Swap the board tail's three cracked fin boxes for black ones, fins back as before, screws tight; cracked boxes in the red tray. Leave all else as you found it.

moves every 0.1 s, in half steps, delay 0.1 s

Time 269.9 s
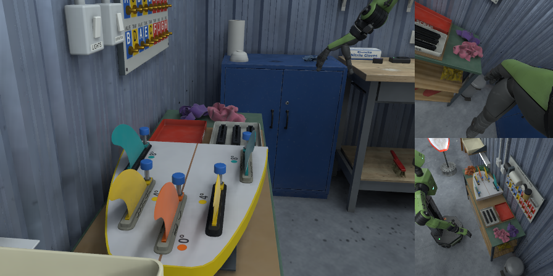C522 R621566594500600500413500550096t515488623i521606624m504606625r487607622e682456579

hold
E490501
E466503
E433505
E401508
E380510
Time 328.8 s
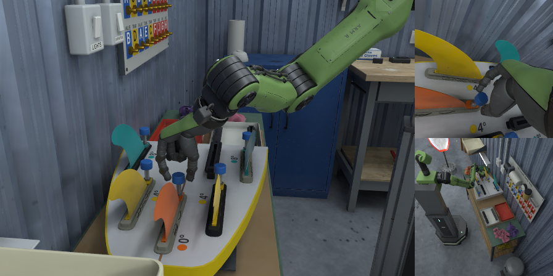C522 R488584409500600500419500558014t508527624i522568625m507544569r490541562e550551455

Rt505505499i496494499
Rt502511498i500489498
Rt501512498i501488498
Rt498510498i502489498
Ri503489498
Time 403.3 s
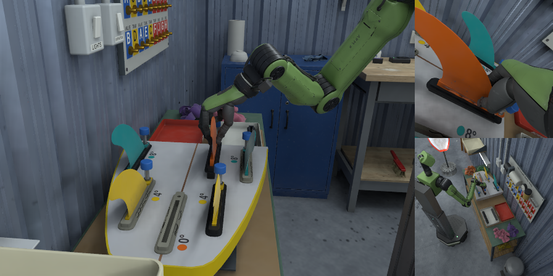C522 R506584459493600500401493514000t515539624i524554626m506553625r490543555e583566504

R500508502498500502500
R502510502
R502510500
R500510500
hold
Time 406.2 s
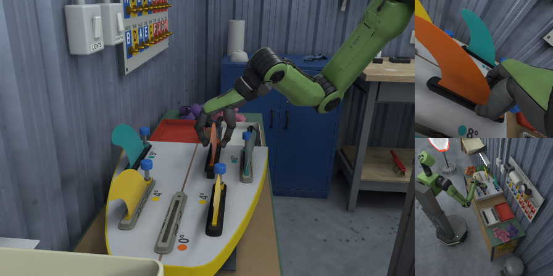C522 R506585459493600499401493515026t515526624i524568625m506567625r490541566e584567505

R500448500502506500500
R500450500502506500500
R500458500
R500476500
hold
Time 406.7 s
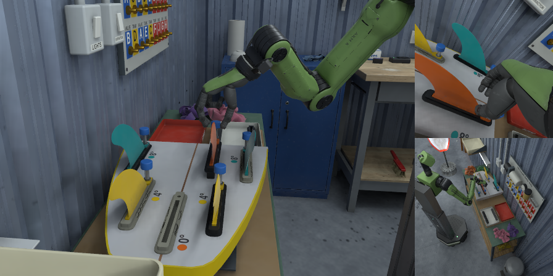C522 R506573459492600500402492520026t515526624i524568625m506567625r490541566e578564502

R500498500
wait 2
Rt500496501i499505502m500497498
Rt500484502i497518503m499484486
Rt500472501i496529501m499479470
Rt501468498i495530497m501483460
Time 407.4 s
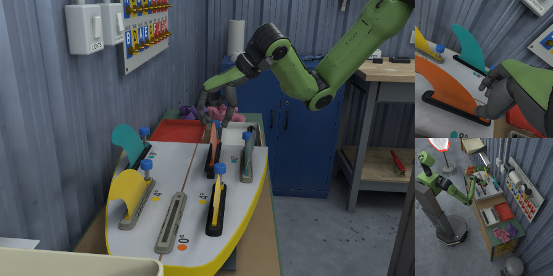C522 R506573459492600500402492520032t514521626i523576627m505560620r490541566e577564502

Rt501477497i494519496m501493467
Rm501498485
Rm500499494
Rm500500497
hold
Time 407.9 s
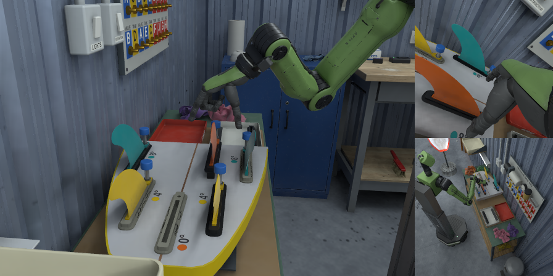C522 R506573459492600500402492520071t515488623i516606624m506543576r490541566e577564502

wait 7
R498496502500502500500t500502501i500498501
R485484508500504502500t499515502i499484502
R467468516501508506500t499517499i499482498
R450452525503510510500t500513498i500487496
R439440532502512512500t501508493i501490485
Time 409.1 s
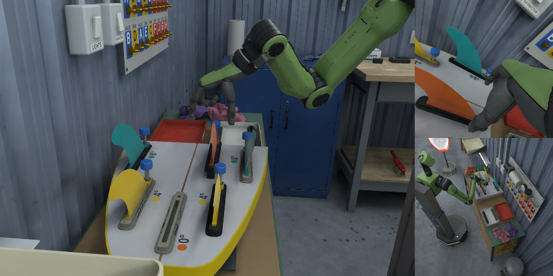C522 R501568462489599501404489524048t514503624i515588624m506543574r490541566e572560503

R436436535502514514500t501510486i501489485
R440438538500514514500t501509486i501490489
R451448535500510514500t501511489i501490496
R462460529500508512500t501511495i501494499
R479476517t501508499i501495500
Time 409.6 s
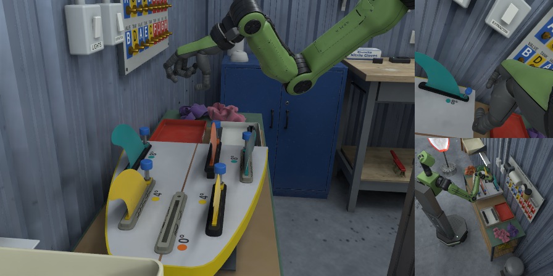C522 R486553471478597504409478534024t517519607i517571608m506543574r490541566e562551505

R493492507t500504500i500495500
Rt499499500i500497499
Rt500509497i502488495m500500498r500500498
Rt500502500i500499500m500501500r500499500
Rt501502500i500501501
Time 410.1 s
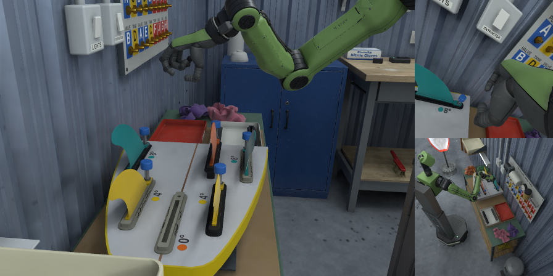C522 R484551472476597504410476536009t517528605i518561605m506543573r490541565e562550506

Ri499505502m500500501r500500501 B500500503
B500500513
B500500528
R501500496 B500500543
B500500555
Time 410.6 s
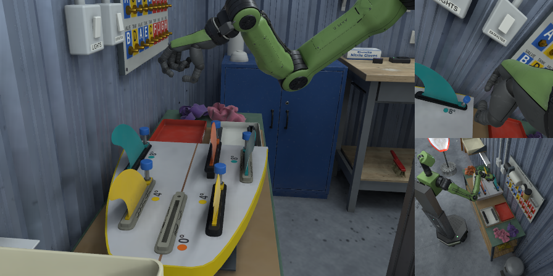C522 R483551466476597503408476532012t517528606i517566607m506543574r490540566e560550502

R501500496 B500500564
R501498498 B500500570
R501498498 B500500573
B500500573
B500500571
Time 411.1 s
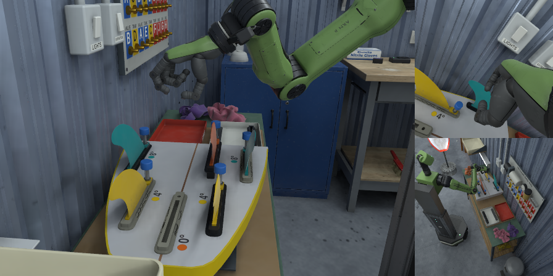C522 R486551423476597497403476509012t517528606i517566607m506543574r490540566e552551477

B500500565
B500500556
B500500545
R500500503 B500500531
B500500516
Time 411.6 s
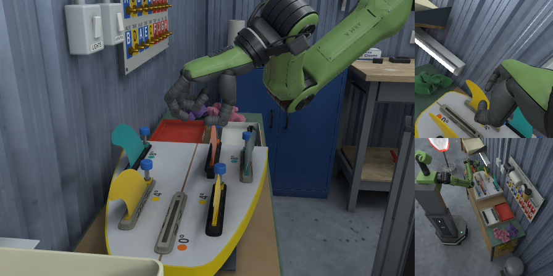C522 R498551383477597492404476486012t517528606i517566607m506543574r490540566e549550450

R499500504
hold
R500500500
hold
hold
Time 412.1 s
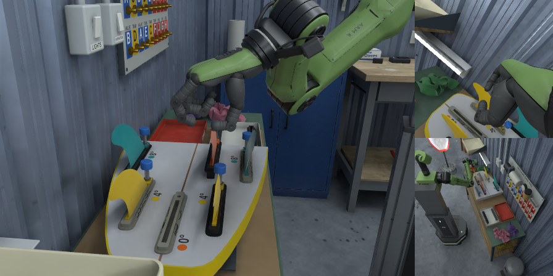C522 R499551381477597491404476484012t517528606i517566607m506543574r490540566e549550450

hold
hold
R476498514503508500500
R452500528504518498500
R441526535506524492500
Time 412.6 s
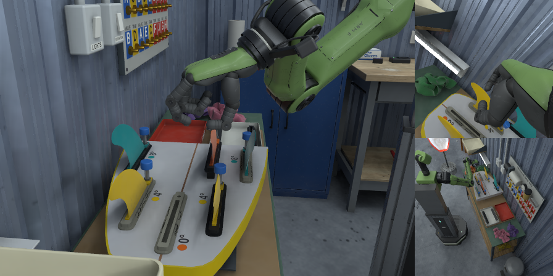C522 R494551384477597494403477490012t517528606i517566607m506543574r490540566e547548450

R445558533507524488500
R463586524507518485500
R481602518505514484500
R493608515504512485500
R497604516503510487500
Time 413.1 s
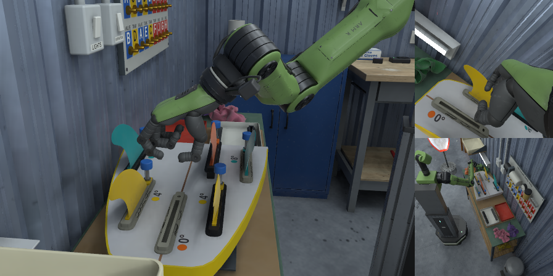C522 R486571390490599502401490504012t517528606i517566607m506543574r490540566e548549450

R500596513500508490500
R501580508497504495500
R502564504494502498500
R500546503
R502524501497500500500
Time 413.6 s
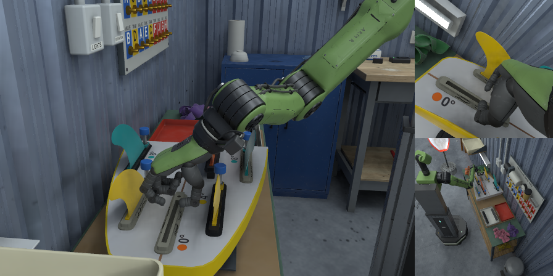C522 R486593392497600501400497509012t517528606i517566607m506543574r490540566e553555452

hold
R501500498
hold
R500500500
R500506500
R500516500497500500500
R501520498
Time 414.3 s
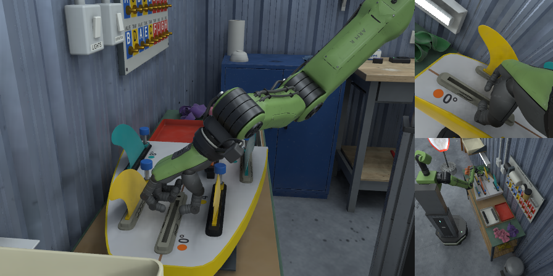C522 R486596392497600500400497509012t517528606i517566607m506543574r490540566e554556452

R500518500497500500500
R500512500
hold
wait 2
Rt500504501i500496501
hold
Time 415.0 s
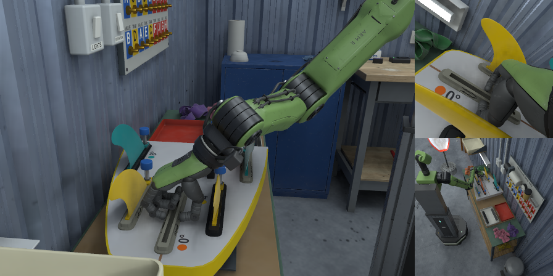C522 R486599392497600498400497509012t517528606i517566607m506543574r490540566e555556453

Rt500504500i501495500
Ri501495500
Rt500500499i500499500
Rt500501499i500497498m500500499r500500499
Rt501505497i501494496m500500497r500500497
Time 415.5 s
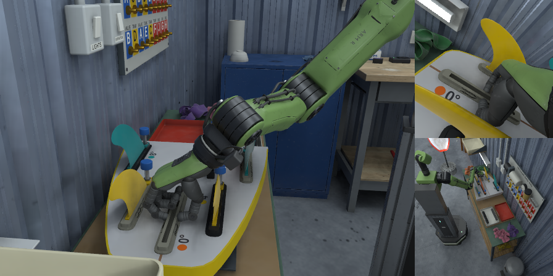C522 R486599392497600498400497509006t517531606i518562608m506543574r490540566e555556453

Rt501508496i502491495
Rm500500497r500500497
Rt501509496i502490496m500500497r500500497
Rm500500497
Rm500500497r500500497
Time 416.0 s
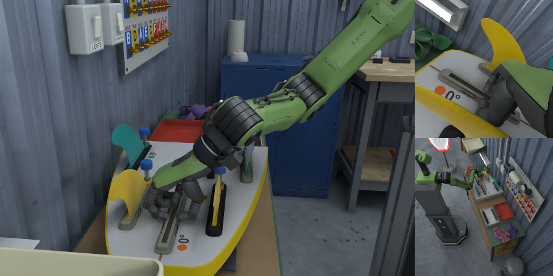C522 R486599392497600498400497509005t518532606i519561608m506543569r490540561e555556453

Rm500500497
R501496498m500500497r500501497
R500490500
R500484500502500501500m500501498r500501498
R501482498503500500500
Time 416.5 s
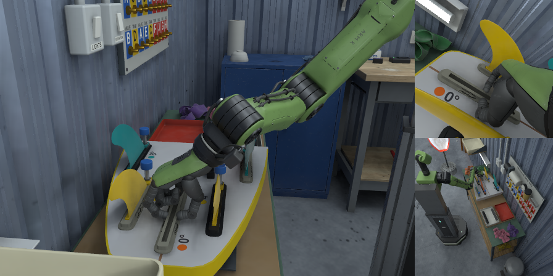C522 R486598392496600498401497509005t518532606i519561608m506543565r490541557e555556453

R501482498503500500500
R500482500503500500500m500501499r500501499
R500474500503500500500
R501458498504500501500
R508438493
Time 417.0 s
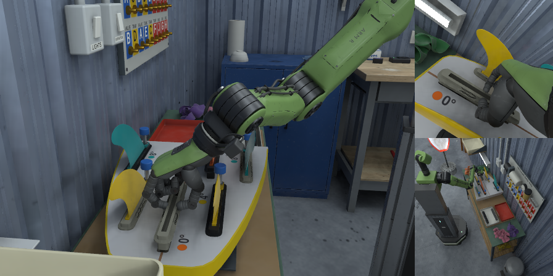C522 R486592392496600501401496509006t518532606i519561608m506545563r490543556e554555452

R517418485500502503500
R528404484495500506500
R537402486494496511500
R544406499496492515500
R549408519501488518500
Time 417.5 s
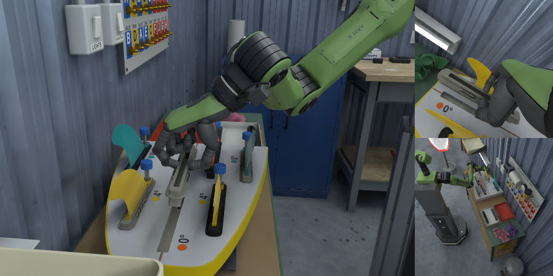C522 R493569389490599498401490508006t518532606i519561608m506545563r490543556e550552451

R545424534506488518500
R536442542510494513500
R523466532509498508500
R509488515
hold
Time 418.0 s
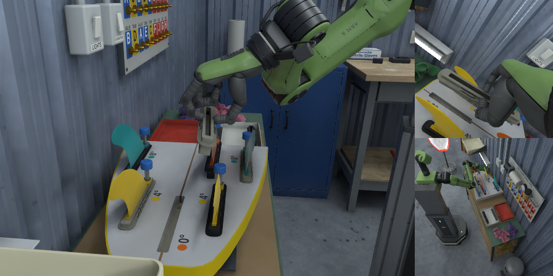C522 R501553398477597502403477501006t518532606i519561608m506545563r490543556e547548460

R500500500
hold
B504500498
B515500494
B530500487
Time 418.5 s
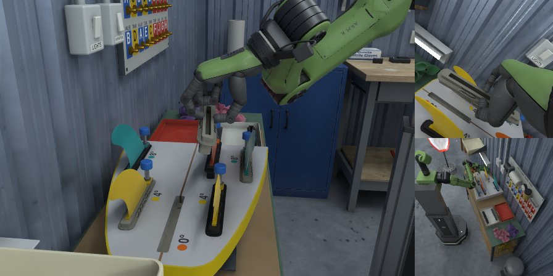C522 R501553398477597503403477501006t518532606i519561608m506545563r490543556e547548460

B543499480
B553499475
R497502498500502500500 B557499475
B556499476
R501498503500500500500 B549499477
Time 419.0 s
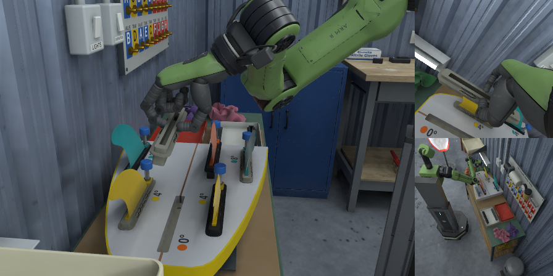C522 R485553387478597504403478509006t518532606i519561608m506545563r490543556e537548447

B539499482
R503498502 B525499489
B510500496
B501500495
B498500487
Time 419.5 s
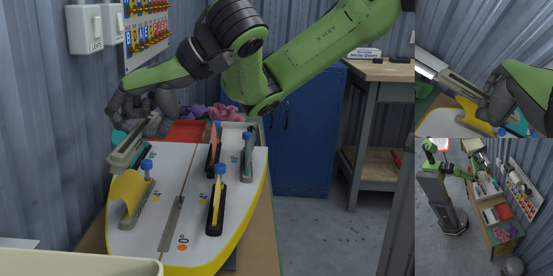C522 R475553382478597506404478514006t518532606i519561608m506545563r490543556e529548439

B499500476
B500500467
R496502500 B500500458
R499500502 B500500450
B500500443
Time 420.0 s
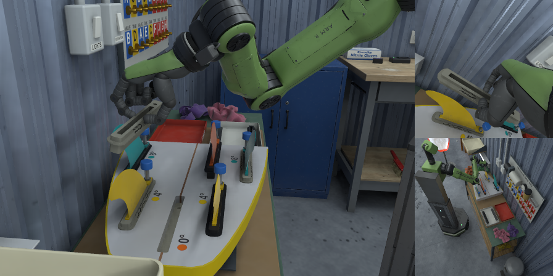C522 R472553405479597509406478527006t518532606i519561608m506545563r490543556e532548453

B500500436
B500500430
R500500500 B500500427
B500500423
B500500420
